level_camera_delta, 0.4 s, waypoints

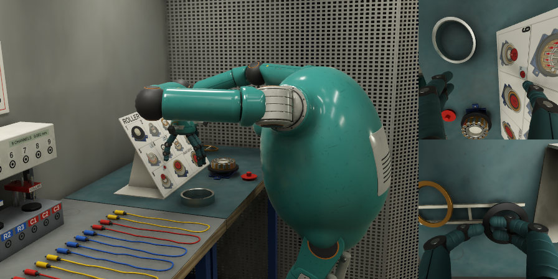R -91 540 2085, 0 100 2, -35 2 -93, 10, tips 0 -15 129, 12 10 131, -12 14 130. L -101 463 1641, 0 100 0, -87 0 48, 123, tips 0 71 146, 12 -69 147, -12 -70 146. Base. Camera 577, -1 24 97, 100 3 0

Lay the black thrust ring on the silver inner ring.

R562478485499489500490t500502499i500497498m500497499 L500500500500500500501t500500500i500500500m500500500 B500500500
